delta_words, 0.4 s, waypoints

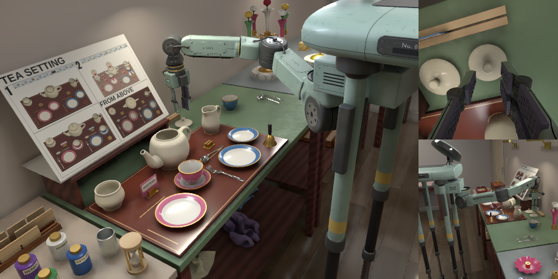R -162 562 1292, 0 100 -1, 77 0 64, 33. Base. Camera 643, -4 49 87, 100 9 0

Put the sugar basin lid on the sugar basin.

R left 1 down 41 near 1 tipaway 1 B500500500
